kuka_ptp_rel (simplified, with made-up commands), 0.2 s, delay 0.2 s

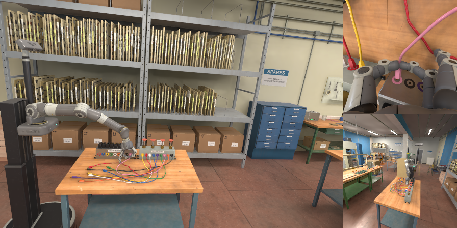R joints 19 80 39 61 136 -49 40, 819 9 49, 24 1 -97, -97 -2 -24, 0, tips 0 -12 158, 30 95 176, 0 7 160, -30 102 174. Torso joints 979. Base. Camera 863 -1673 925, 18 95 -24, 98 -17 8

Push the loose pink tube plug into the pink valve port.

PTP_REL {A1 -1.09, A2 -0.30, A3 -0.67, A4 0.16, A5 -0.45, A6 0.04, A7 1.67}
SET_middle({middle_x 0.0, middle_y -1.5, middle_z -1.0})
